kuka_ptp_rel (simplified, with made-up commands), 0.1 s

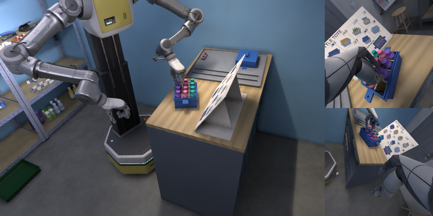R joints 35 72 -55 108 94 -43 -40, 550 -327 980, 0 0 -100, 34 94 0, 31, tips 13 18 134, 16 83 135, 7 47 80, -11 44 71. L joints 38 46 -87 123 -1 -80 97, 484 125 930, 3 1 -100, -100 3 -3, 7, tips 16 -36 134, 18 -68 135, 7 -49 68, -11 -46 60. Torso joints 910. Base. Camera 1369 -678 1700, -63 47 -62, 66 75 -11

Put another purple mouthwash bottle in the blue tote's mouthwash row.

L: PTP_REL {A1 -0.11, A2 -0.01, A3 -0.02, A4 -0.15, A5 -0.13, A6 0.14, A7 0.01}
L: GRIP(0.0)
L: SET_thumb({thumb_x 0.0, thumb_y 3.0, thumb_z 1.0})
L: SET_index({index_x 0.0, index_y -1.0, index_z 0.6})
